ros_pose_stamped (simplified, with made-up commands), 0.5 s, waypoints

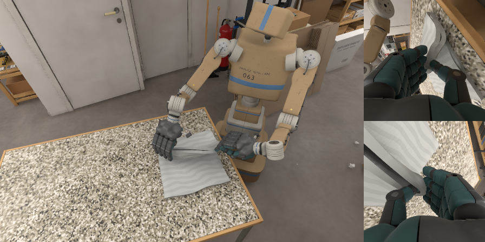R 715 -360 131, 53 -8 -84, 81 -24 53, 0, tips 0 -19 181, 43 6 184, 14 6 184, -14 6 184, -43 6 184. L 571 -91 130, -17 -87 -47, 20 44 -88, 1, tips 0 24 180, 43 -3 184, 14 -3 184, -14 -3 184, -43 -3 184. Camera 1260 -39 1049, -63 -25 -74, -35 94 -3
right_pose: {position: {x: 0.7155, y: -0.3601, z: 0.1305}, orientation: {x: 0.764, y: 0.582, z: 0.194, w: 0.201}}
right_gripper: {position: 0.0000}
right_thumb: {thumb_x: 0.0000, thumb_y: -0.0186, thumb_z: 0.1813}
right_index: {index_x: 0.0427, index_y: 0.0063, index_z: 0.1843}
right_middle: {middle_x: 0.0142, middle_y: 0.0064, middle_z: 0.1843}
right_ring: {ring_x: -0.0142, ring_y: 0.0063, ring_z: 0.1843}
right_little: {little_x: -0.0427, little_y: 0.0063, little_z: 0.1843}
left_pose: {position: {x: 0.5708, y: -0.0910, z: 0.1298}, orientation: {x: -0.131, y: -0.847, z: 0.515, w: 0.022}}
left_gripper: {position: 0.0009}
left_thumb: {thumb_x: 0.0000, thumb_y: 0.0238, thumb_z: 0.1797}
left_index: {index_x: 0.0427, index_y: -0.0029, index_z: 0.1836}
left_middle: {middle_x: 0.0142, middle_y: -0.0029, middle_z: 0.1836}
left_ring: {ring_x: -0.0142, ring_y: -0.0029, ring_z: 0.1836}
left_little: {little_x: -0.0427, little_y: -0.0029, little_z: 0.1836}

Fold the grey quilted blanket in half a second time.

right_pose: {position: {x: 0.7153, y: -0.3604, z: 0.1298}, orientation: {x: 0.764, y: 0.583, z: 0.191, w: 0.199}}
right_thumb: {thumb_x: 0.0000, thumb_y: -0.0064, thumb_z: 0.1768}
right_index: {index_x: 0.0427, index_y: 0.0003, index_z: 0.1816}
right_middle: {middle_x: 0.0142, middle_y: 0.0002, middle_z: 0.1819}
right_ring: {ring_x: -0.0142, ring_y: 0.0003, ring_z: 0.1816}
right_little: {little_x: -0.0427, little_y: 0.0012, little_z: 0.1819}
left_pose: {position: {x: 0.5717, y: -0.0913, z: 0.1302}, orientation: {x: -0.131, y: -0.846, z: 0.517, w: 0.023}}
left_gripper: {position: 0.0003}
left_thumb: {thumb_x: 0.0000, thumb_y: 0.0210, thumb_z: 0.1791}
left_index: {index_x: 0.0427, index_y: -0.0015, index_z: 0.1829}
left_middle: {middle_x: 0.0142, middle_y: -0.0015, middle_z: 0.1829}
left_ring: {ring_x: -0.0142, ring_y: -0.0015, ring_z: 0.1829}
left_little: {little_x: -0.0427, little_y: -0.0014, little_z: 0.1829}
